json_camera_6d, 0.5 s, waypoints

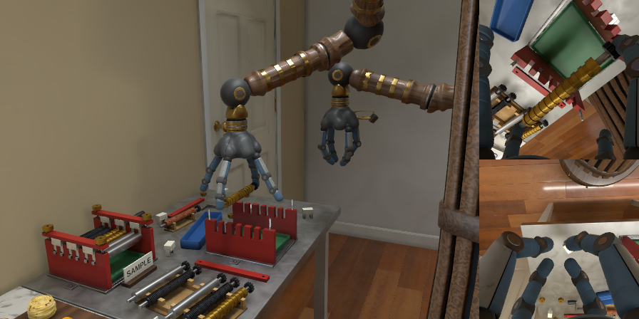R 338 -1 1375, 4 97 24, -96 10 -25, 31, tips 0 -25 178, 26 0 179, 0 26 178, -26 0 179. L -1 94 1162, 4 97 22, 48 -21 85, 194, tips 0 107 179, 122 0 175, 0 -107 179, -123 0 175. Base. Camera 1309, -3 -97 -23
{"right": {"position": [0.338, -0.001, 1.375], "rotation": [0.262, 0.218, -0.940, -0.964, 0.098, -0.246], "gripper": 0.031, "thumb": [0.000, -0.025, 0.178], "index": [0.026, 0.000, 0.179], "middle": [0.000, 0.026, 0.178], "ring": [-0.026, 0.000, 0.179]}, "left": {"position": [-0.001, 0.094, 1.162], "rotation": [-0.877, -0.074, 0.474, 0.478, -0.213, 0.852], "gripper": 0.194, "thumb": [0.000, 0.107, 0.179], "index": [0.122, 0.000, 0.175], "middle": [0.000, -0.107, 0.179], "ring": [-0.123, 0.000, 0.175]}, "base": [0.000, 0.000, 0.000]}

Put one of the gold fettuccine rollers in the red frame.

{"right": {"position": [0.339, -0.001, 1.375], "rotation": [0.262, 0.218, -0.940, -0.964, 0.098, -0.246], "gripper": 0.031, "thumb": [0.000, -0.026, 0.178], "index": [0.027, 0.000, 0.179], "middle": [0.000, 0.025, 0.178], "ring": [-0.026, 0.000, 0.179]}, "left": {"position": [0.025, 0.125, 1.217], "rotation": [-0.886, -0.081, 0.457, 0.463, -0.223, 0.858], "gripper": 0.180, "thumb": [0.000, 0.082, 0.184], "index": [0.122, 0.000, 0.175], "middle": [0.000, -0.069, 0.185], "ring": [-0.129, 0.000, 0.170]}, "base": [0.000, 0.000, 0.000]}
